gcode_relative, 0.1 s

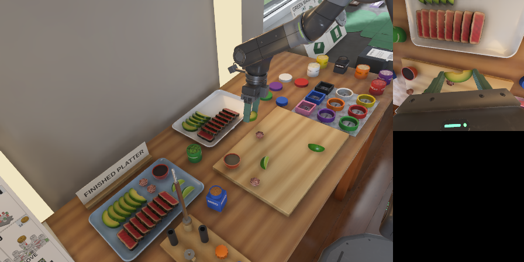R 631 -17 72, 0 20 -98, 15 -97 -20, 68. Base. Camera 245 641 693, 53 -52 -67, -77 -63 -12

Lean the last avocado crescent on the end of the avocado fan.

G91 G1 X15.0 Y0.6 Z0.1 A1.3 B2.4 C-8.8 S66.7
